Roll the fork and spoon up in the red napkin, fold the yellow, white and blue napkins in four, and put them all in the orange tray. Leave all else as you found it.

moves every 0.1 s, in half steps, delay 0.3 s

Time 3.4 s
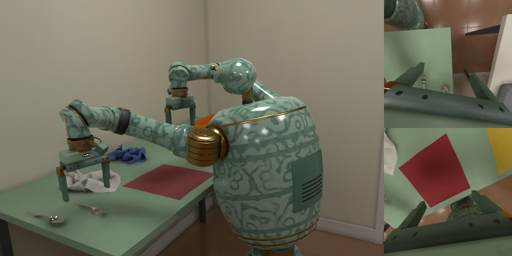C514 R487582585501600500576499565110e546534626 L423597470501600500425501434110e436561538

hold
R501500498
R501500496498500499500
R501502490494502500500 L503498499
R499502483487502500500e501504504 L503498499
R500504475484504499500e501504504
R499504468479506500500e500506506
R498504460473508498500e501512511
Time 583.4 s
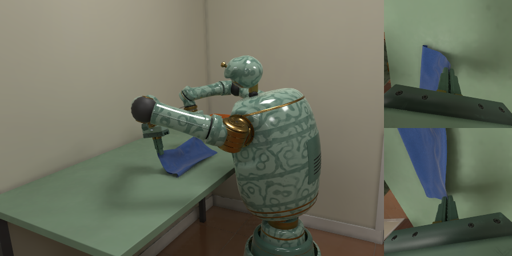C514 R499619671518598489417521552002e557561703 L458619608517598489417521553002e456554542

R456536528495500490500 L456538528493500489500
R466528521496500492500 L468528521496500492500
R477520514497500495500 L476520516497500495500
R484514510497500497500 L484514510e502526526
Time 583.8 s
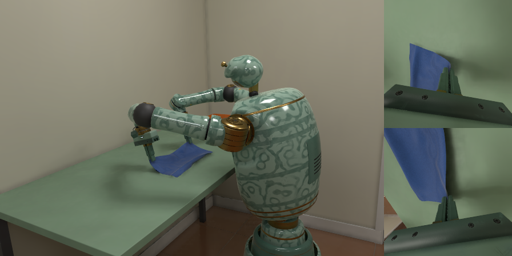C514 R490627677524596484419529551002e547568697 L449627614524596484419529551002e457563555

R489510507499500497500 L489510507499500497500e502524515
Le500516506
hold
hold
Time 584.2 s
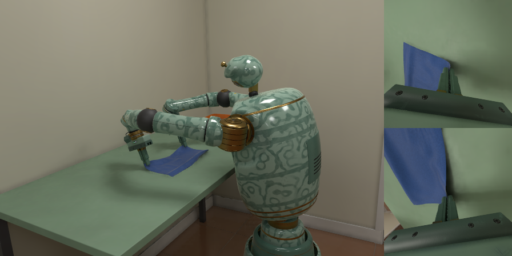C514 R485631680528594481420534550002e541572693 L444632617528594482421533551002e458569561

hold
hold
R500498500500500500510 L500500500500500500510
R500498500500500500508 L500498500500500500508
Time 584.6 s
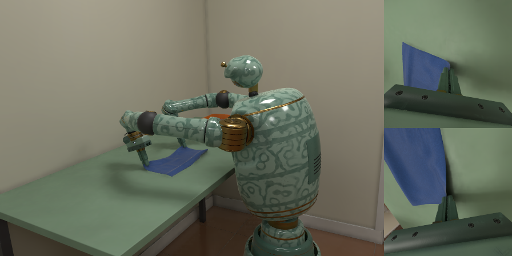C514 R485631680528594482421534550002e541572692 L444632617529594482421534551002e458569561

hold
hold
R501498498500500500508 L503498499500500500508
R500498500 L500498500
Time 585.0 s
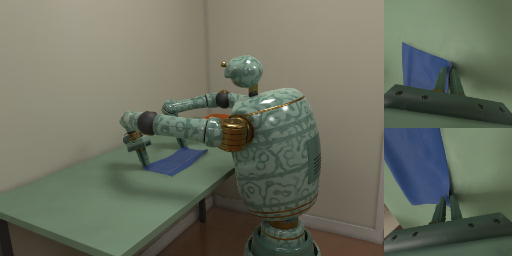C514 R484631680529594482421534550010e541572692 L444632617529594482421534551010e458569561

R497494501 L497496501499500502500
R489486507505500506500 L489486507504500508500
R482476511508500513500 L482474511508500513500
R486468510509500518500 L485468508510500516500
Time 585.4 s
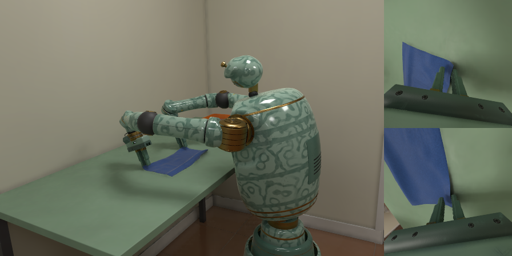C514 R484631680529594482421534550018e540572692 L443632617529594482421534550018e458569562

R492466506509500518500 L492468506510500516500
R494466505510500516500 L494468505510500516500
R495468503510500514500 L497468503510500516500
R497480501507500511500 L498480499
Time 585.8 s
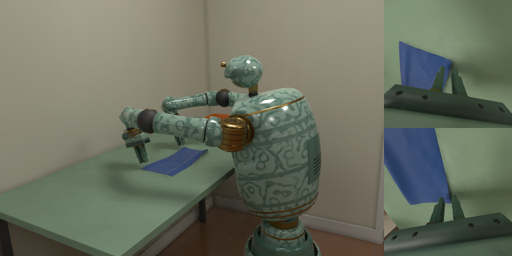C514 R481626682520597487418524552018e543569694 L440627619520597487418524552018e457565559

R500492500
L500498500500500500500
hold
R504496495500502500500 L502498501502502501505
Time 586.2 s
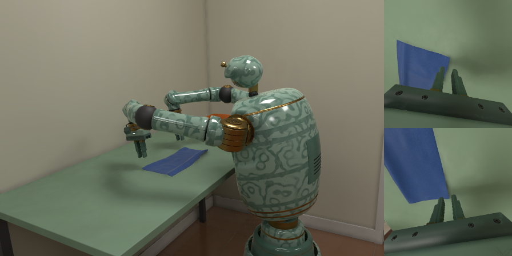C514 R480621683511599493416513553018e546566696 L440622620512599492416514553018e457562555

R516492488502514501500 L508494509503514503500
R527488481505530504497 L512490516505530504504
R532486477506538506500 L516488522505538504500
R534486473506538506500 L518490522505538506504
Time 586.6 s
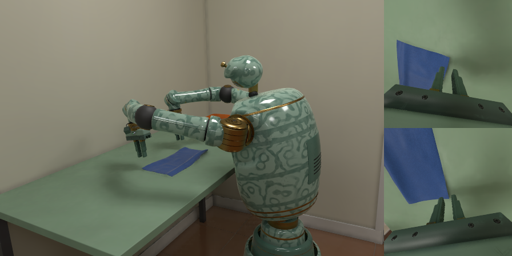C514 R481621682511599493417513554018e547565697 L440622620511599493417513554023e457562555

R530488472505538504500 L518490522506538506500
R527488473505538504497 L516490524507538504505
R527490473505538504500e522470505 L516492524507538504500
R525492472505538504500e518470502 L517494524507538504504
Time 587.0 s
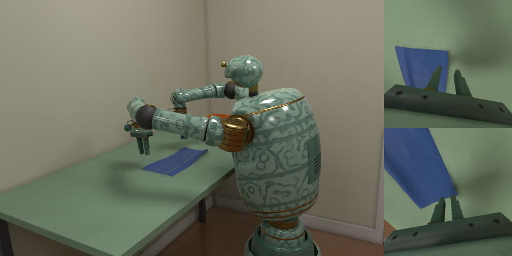C514 R487619677505600495434507575015e554560701 L443620625506600494434509575031e457563557

R524494472505538504500e515470498 L520494523507538504500
R521494473505536504500 L520496523507538504503
R521496473503536503500 L518498522503536503500
R518498470501534503497 L520500523502534501503
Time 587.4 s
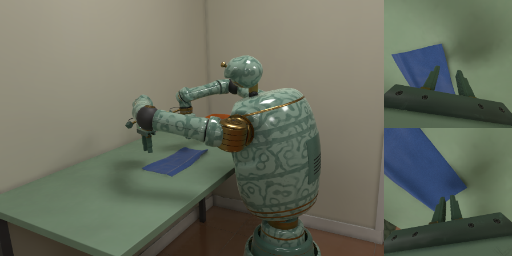C514 R493617671501600498461502592012e558553701 L447618630501600498461502592040e458564559

R516500469500534500500 L520498523500532500500
R515500465500534500500 L521500521500534500503
R513502464500534500500 L521498521500534500500
R510502461500534500500 L522500524502534501504
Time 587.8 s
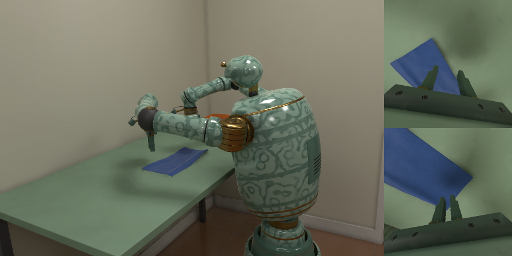C514 R497617665500600500485500599008e559549700 L451618635500600500485500599046e459566563

R508502461500534500500 L522500524502534501500
R507504458500534500503 L523500522500534500503
R505506458500532500503 L523500522500534500500
R503506457499532502489 L524500524500534500503
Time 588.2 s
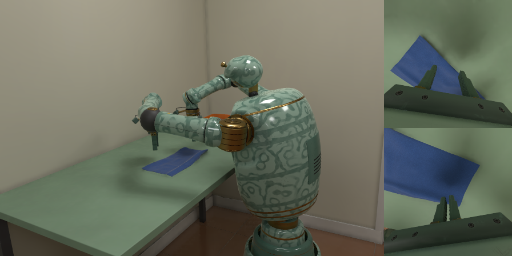C514 R499617658500600500507500600008e557545696 L454618640500600500507500600053e460568568

R500508454499534502500 L524502522500534500500
R498510453500534500500 L526502523500534500503
R496512453500534500500 L524502522502532501500
R497512457500532500500 L523502522502530501500
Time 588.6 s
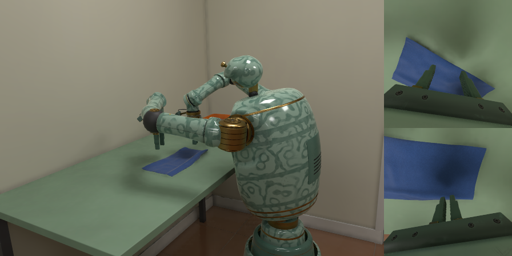C514 R500619649500600500531500595000e553541691 L459618645500600499532500595059e463570573

R498506472499520502500 L517502514500520500500
hold
R501498498
hold
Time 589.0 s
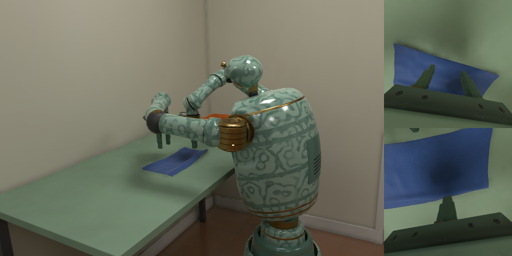C514 R499622640500600500553500585000e548538685 L464619649500600500552500585062e465572577

hold
L500498500
R501496509500492500510 L494498492500492500497
R502492526501478498507 L485496481500478500500
R503488539501468498500 L476494469500468500497
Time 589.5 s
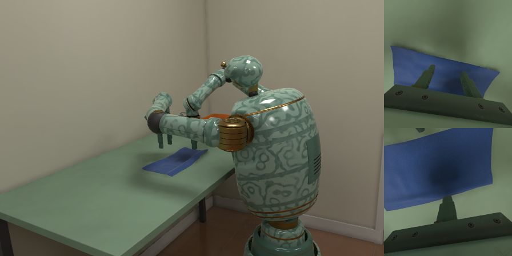C514 R499622640499600500554500584000e548538685 L464619649500600500553500585062e465572577

R501488542500464500505 L475494467500466500500
R499490542500464500509 L475496467500464500500
R498492539500464500500 L477496468500464500500
R498494539500464500504 L479496468500464500495
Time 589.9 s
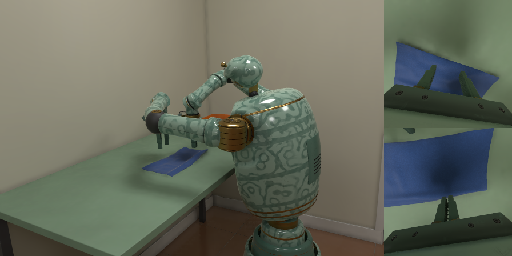C514 R499620646500600500535500594008e552541690 L460618644500600500536500593056e462571572

R498496539500466500500 L480496471500464500500
R497496537501466498504 L480498471500464500497
R494496534501464498500 L482498471500464500500
R492498531500464500504 L482498471498466499497
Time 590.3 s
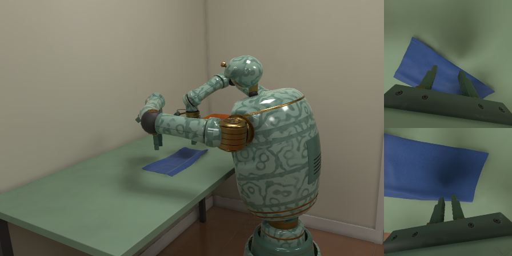C514 R498618654500600500513501599017e556545696 L455618638500600500513500599051e459569565

R490498531500464500500 L483498474498466499500
R490500531500466500500 L486498477500464500500
R489500528500466500500 L487500475500464500500
R487502527502466501504 L487502475500466500497
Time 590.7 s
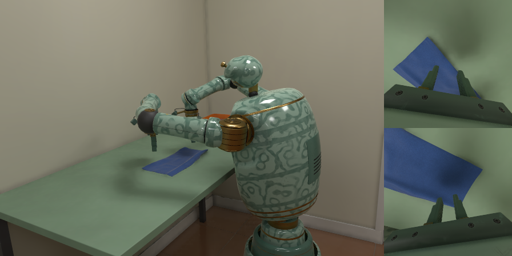C514 R497618661500600499487501599025e557550699 L451618633500600500487500599045e457567560

R487506529502464501500 L489506476500466500500
R485508527500464500500 L489508476500464500500
R485510527500466500500 L490510478500464500500
R483510526500466500503 L490512478498464499497
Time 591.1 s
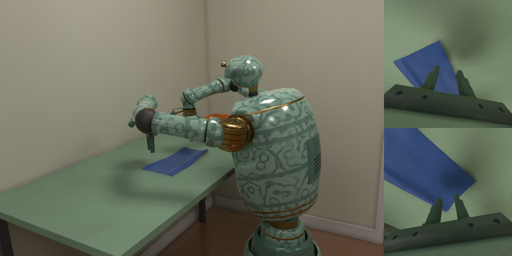C514 R494619668500600500459500591029e558554701 L448619627500600500459500591042e456566554

R483514526500464500500 L492514479497464501500
R482516524500464500500 L492516479499466502500
R483516522500466500500 L494518479500466500500
R481516521500464500504 L496518480500466500497e498494485
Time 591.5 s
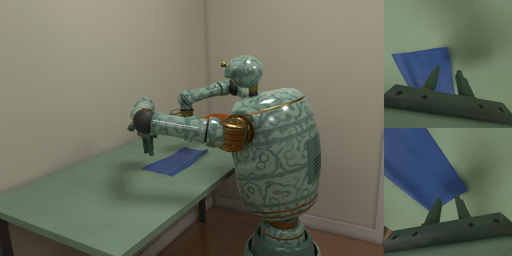C514 R490621674500600500437500577032e556560702 L446621622500600500436500577039e455565550

R479520521500464500500 L496520480500464500500
R484516516500472500500 L497514484500472500500
R493508508 L499508491500486500500
L501500498
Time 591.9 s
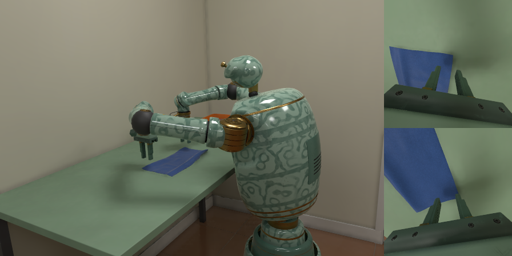C514 R486624678500600499421501561036e554566702 L444625619500600500421500561036e455565546

hold
hold
hold
R500512500499500497500 L500512500499500497500
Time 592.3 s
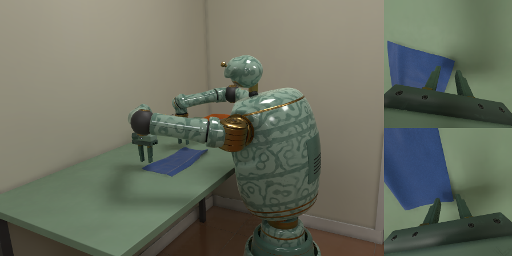C514 R484626680500600500415501553036e553567702 L444627617500600500415500553036e454565546

R502526501 L499526497497500495500
R503534499499500497500 L499534497
R503532499 L501532498
R503522499 L503522499
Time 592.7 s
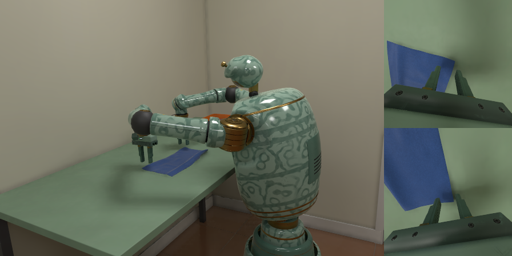C514 R484629680502600499416502554036e553569702 L444629617502600499415502553036e454566546

R502512501 L500514500
R500506500 L500506500
R501504498
L501502498
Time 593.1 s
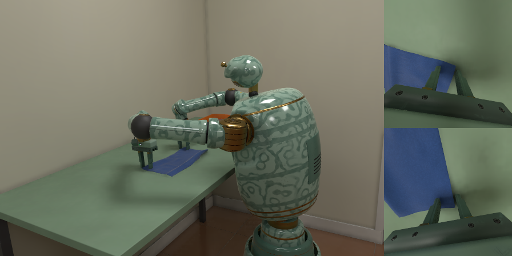C514 R485634680502600499416502554036e553572702 L444635617502600499415502553036e454570547

hold
hold
R499504502500500500496 L497502501500500500496
R497504503500500500491 L497502503500500500491
R494504505 L494502505
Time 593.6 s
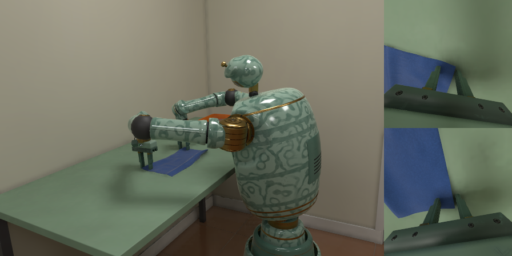C514 R485634680502600499416502554036e552572702 L444635617502600499415502553036e454570547

R492504504500500500494 L494502505500500500495
R494504505 L494502505
R494504505500500500496 L495504503500500500495
L495504503
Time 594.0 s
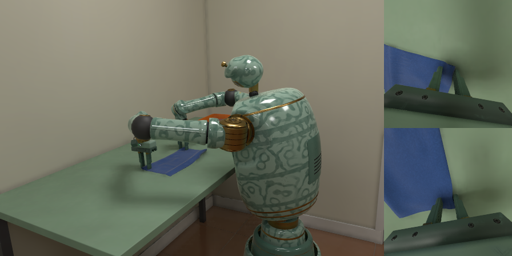C514 R483634681502600498416503553022e552572701 L442635618502600499415503553022e454570548

R495504503500500500495 L495504503500500500495
R495504503 L495504503
R497504503500500500496 L495504503500500500496
R497504503
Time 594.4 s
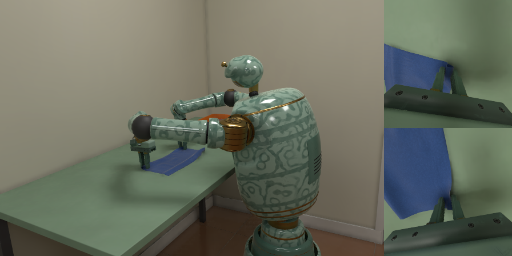C514 R482634681502600498416503553013e551572701 L441635619502600498415503553014e454570549

R497506503 L497504501
hold
L498504499500500500497
R499506502502500501496 L498504499500500500490
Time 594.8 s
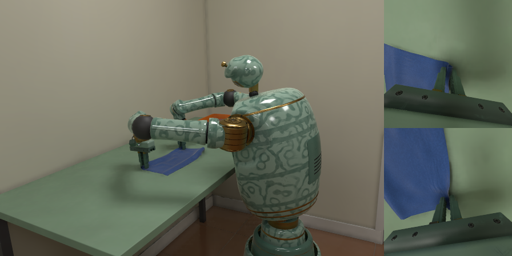C514 R482634682502600498416503553011e550573700 L441635619503600498415503553013e454570549

hold
R500504500500500500503 L498504499499502502496
hold
R499506502500500500495 L500504500500500500494
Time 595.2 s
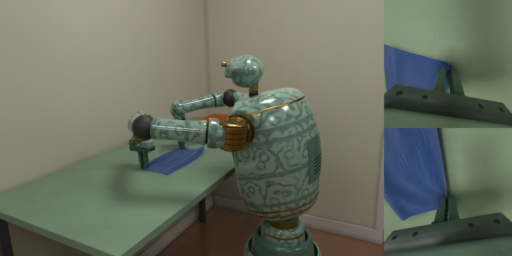C514 R482634682502600499415502553004e550572700 L441635619503600499415503553011e454571549

hold
L498504499
hold
hold
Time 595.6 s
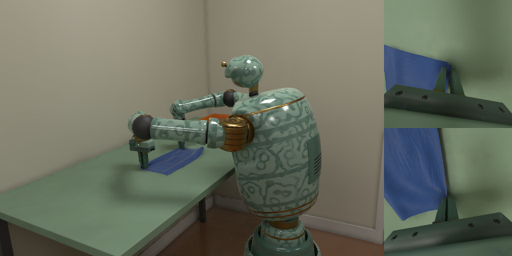C514 R481634682502600498415503553002e550573700 L441635619502600499415503553011e454571549

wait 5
R499490502 L497490501499500502500
R497476503501500503500 L495476503501500503500
R494464505503500505500 L495464503503500505500
R497464503 L497464501
R499476502 L498476499
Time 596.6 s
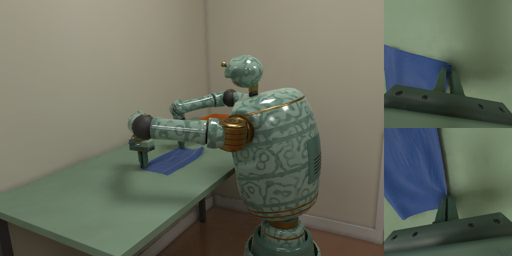C514 R481632682501600499415502553002e550571700 L440633620502600499415502553010e454569549

L500492500
R500500500
hold
hold
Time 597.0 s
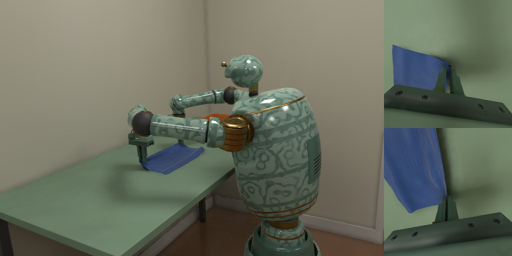C514 R480627683500600499415500553002e551569700 L439628620500600500415500553010e455567549

R497472501503500503500 L498472499503502503500
R495444503506500508500 L497444501504502508500
R497430503506500508500e511456499 L497428501506500508500
R497434503506500508500 L497434503506498508500
R492438504506500508500 L495438503504500508500
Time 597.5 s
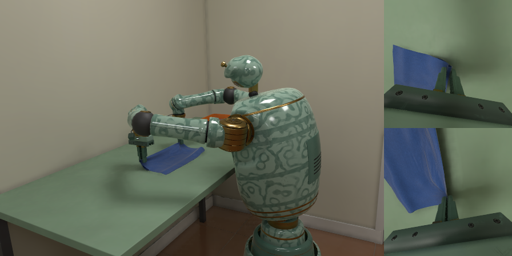C514 R480622683497600501415497553002e551566700 L439622620498600501416497554010e455564548

R492440504504500508500 L495440503504500508500e509462497
R494442505504500508500 L495442503506500508500
R494444506506500508500 L494444505506500508500
R492446506506500508500 L492446504503500509500
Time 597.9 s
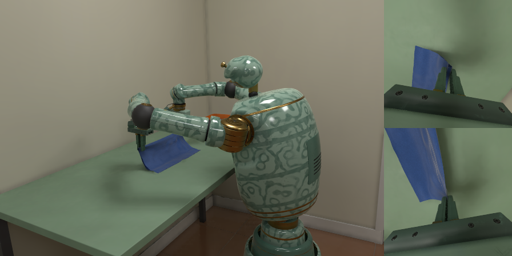C514 R478609684492600505416491553002e553558700 L438609621492600505416491553010e456557547

R490448505506500508500 L492446504503500509500
R492450506506500508500 L492446506506500508500
R492452506506500508500 L492450506506500508500
R489452507506500508500 L490452505506500508500
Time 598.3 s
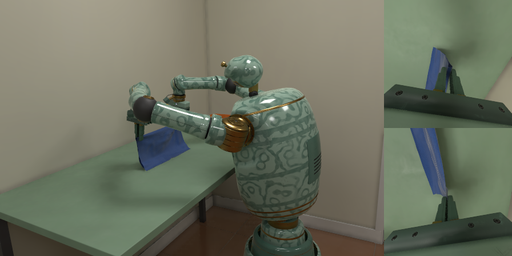C514 R477599685487599508417485553002e554553698 L437599622487599508417484553011e458551546

R489456507506500508500 L490456505504500508500
R494472505 L495472503503500505500
R499490502501500503500
L500498500
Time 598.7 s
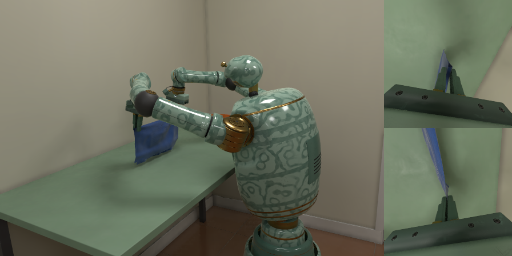C514 R475589686481597512418478552002e554549697 L434589623481597512418477552011e460547546

hold
hold
hold
hold
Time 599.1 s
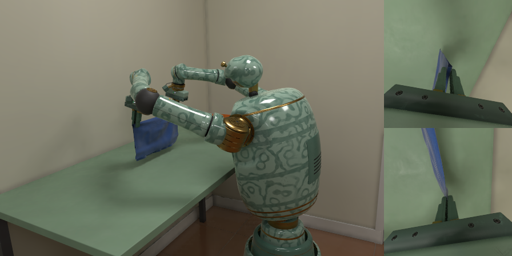C514 R474586687479597513418476552002e554548696 L434586623480597513418476552011e460546546

hold
hold
hold
hold
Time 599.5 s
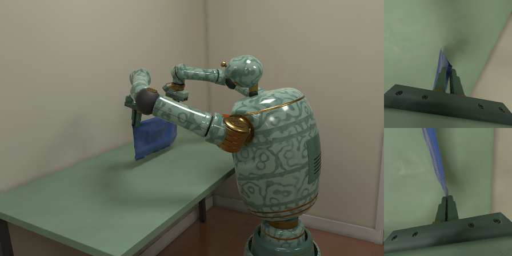C514 R474586687479597513418476552002e554548696 L434586623480597513418476552011e460546546

hold
hold
hold
hold
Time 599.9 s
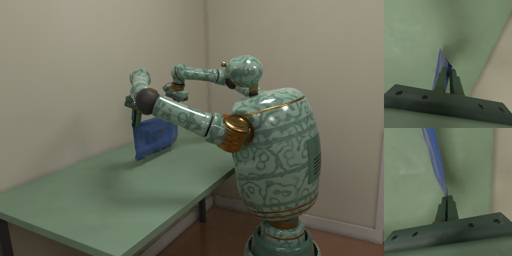C514 R474586687480597513418476552002e554548696 L434586623480597513418476552011e460546546

hold
hold
hold
hold
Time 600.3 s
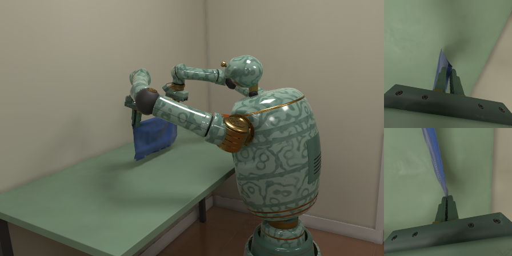C514 R474586687480597513418476552002e554548696 L434586623480597513418476552011e460546546

hold
hold
hold
hold
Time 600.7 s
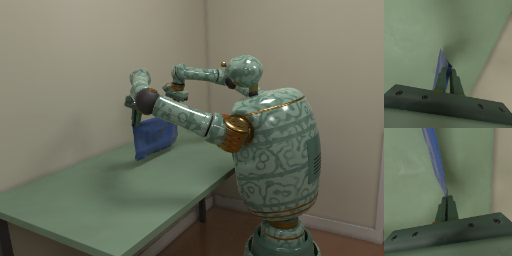C514 R474586687480597513418476552002e554548696 L434586623480597513418476552011e460546546

hold
R503516499 L503516499
R503532499 L503534499
R503540499 L503544497
R503540497 L503542497
R511538493 L511538493
R518538489 L518538489
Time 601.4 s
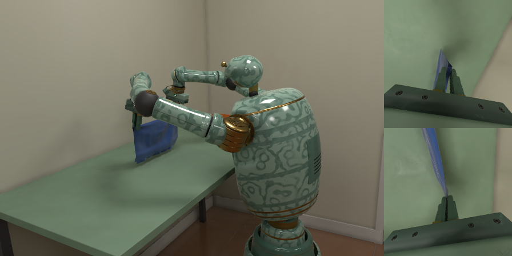C514 R474592687480597513418476552002e555551698 L434592623480597513418476552011e459549545

R526536485 L526538483
R532536479 L532538479
R539538477 L538538474
R539538475 L539538475
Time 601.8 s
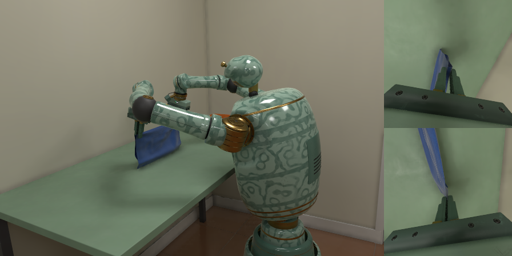C514 R477600685479597513418476552002e557555701 L437601621479597513418476552011e457553542

R541538475500500500500 L542540473500500500500
R542538473501500503500 L542538473499500502500e499504477
R544540472 L544540472501500503500
R547538471501500503500 L547538471501500503500
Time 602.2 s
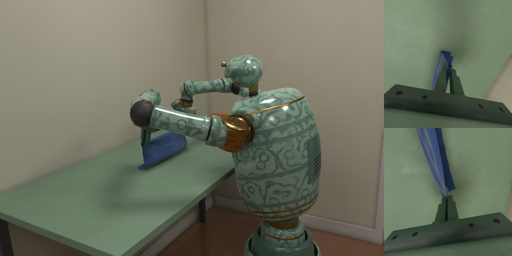C514 R486610679479597513418475552002e562558705 L446610615479597513418475552011e456556536

R547540471501500503500 L549542469
R549540469501500503500 L549540469501500503500
R553540466503500503500 L553540466503500505500
R556540463505500506500 L556542463503500505500
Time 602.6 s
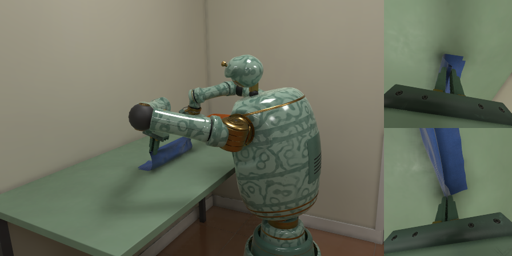C514 R495617673477596514419473552002e567560708 L455618610477596514419473551011e455558531

R553538466505500506500 L555540465503500505500
R548534469503500505500 L549534469503500505500
R539526477503500505500 L539526477501500504500
R529518482e500498500 L529518482
